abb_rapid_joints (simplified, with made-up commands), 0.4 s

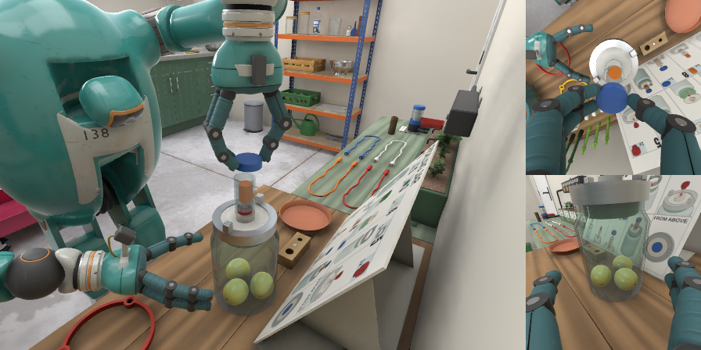R joints 23 50 -50 110 128 4 5, 446 -70 847, 63 75 -18, 77 -64 0, 126, tips 0 -75 145, 12 74 147, -12 74 147. L joints 104 25 -67 64 -86 100 117, 516 -17 1060, 0 0 -100, 56 83 0, 33, tips 0 25 145, 12 -24 146, -12 -26 147. Torso joints 483. Base. Camera 740 -313 1221, -49 74 -47, 83 56 2
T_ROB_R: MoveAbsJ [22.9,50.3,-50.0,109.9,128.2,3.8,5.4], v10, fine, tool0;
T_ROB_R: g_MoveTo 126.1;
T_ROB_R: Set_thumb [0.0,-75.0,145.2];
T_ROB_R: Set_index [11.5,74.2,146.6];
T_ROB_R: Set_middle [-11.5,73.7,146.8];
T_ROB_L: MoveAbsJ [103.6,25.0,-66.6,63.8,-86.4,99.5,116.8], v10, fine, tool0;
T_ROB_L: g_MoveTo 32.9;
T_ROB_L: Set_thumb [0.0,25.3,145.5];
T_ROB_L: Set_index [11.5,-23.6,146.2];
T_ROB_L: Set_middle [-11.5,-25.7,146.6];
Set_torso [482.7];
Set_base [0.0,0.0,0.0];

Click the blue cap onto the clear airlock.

T_ROB_R: MoveAbsJ [22.8,50.3,-49.8,109.9,128.1,3.7,5.4], v10, fine, tool0;
T_ROB_R: Set_thumb [0.0,-75.7,145.3];
T_ROB_R: Set_index [11.5,74.1,146.7];
T_ROB_R: Set_middle [-11.5,73.6,146.9];
T_ROB_L: MoveAbsJ [100.9,28.1,-66.9,71.5,-86.7,98.2,120.6], v80, fine, tool0;
T_ROB_L: g_MoveTo 18.1;
T_ROB_L: Set_thumb [0.0,14.3,142.5];
T_ROB_L: Set_index [11.5,-16.1,144.3];
T_ROB_L: Set_middle [-11.5,-16.1,144.4];
Set_base [0.1,0.0,0.0];
